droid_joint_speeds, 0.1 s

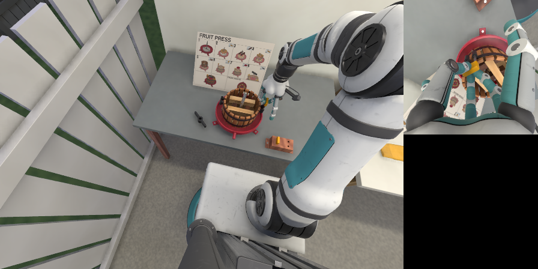R joints -2 20 114 -1 46 -86, 538 14 201, 0 -1 -100, 3 100 -1, 7, tips 0 -11 146, 90 -29 144, 7 10 145, -6 9 146, -100 -32 140. Torso joints 679. Base. Camera 1 201 843, 41 10 -91, 24 -97 0

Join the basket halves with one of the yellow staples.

[0.00, 0.08, 0.01, -0.01, -0.08, -0.04, 0.89, 0.000, 0.000, 0.000, 0.000, 0.000, 0.000, 0.000, 0.000, 0.000, 0.000, 0.000, 0.000, 0.000, 0.000, 0.000, 0.000, 0.000, 0.000, 0.00]
